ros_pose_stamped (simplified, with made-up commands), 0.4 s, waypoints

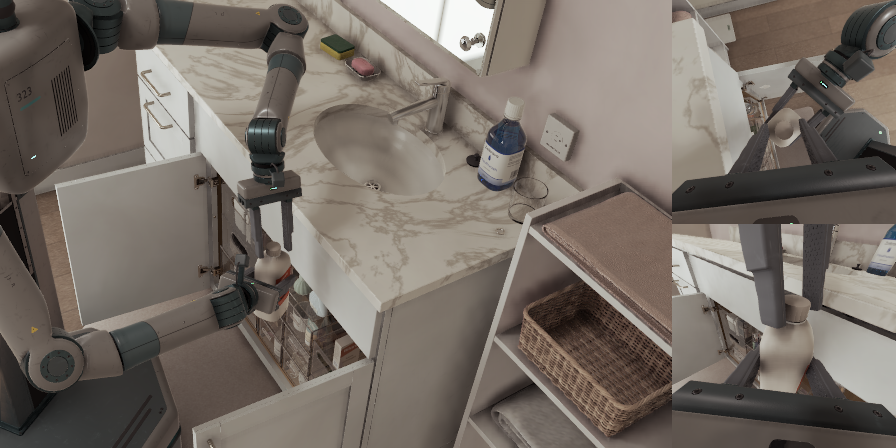R 511 191 662, 3 90 -43, 100 -3 0, 67. L 511 175 760, 19 -21 -96, -67 -74 2, 56. Camera 1013 -1008 1950, -22 72 -65, 93 36 8
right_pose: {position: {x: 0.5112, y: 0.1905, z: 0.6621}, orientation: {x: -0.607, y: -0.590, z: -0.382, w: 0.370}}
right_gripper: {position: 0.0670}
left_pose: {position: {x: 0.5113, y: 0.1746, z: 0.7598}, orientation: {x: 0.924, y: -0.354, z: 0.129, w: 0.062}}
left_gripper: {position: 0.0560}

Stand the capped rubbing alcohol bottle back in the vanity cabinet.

right_pose: {position: {x: 0.5109, y: 0.1906, z: 0.6631}, orientation: {x: -0.606, y: -0.591, z: -0.381, w: 0.371}}
right_gripper: {position: 0.0630}
left_pose: {position: {x: 0.5119, y: 0.1732, z: 0.7622}, orientation: {x: 0.879, y: -0.360, z: 0.284, w: 0.131}}
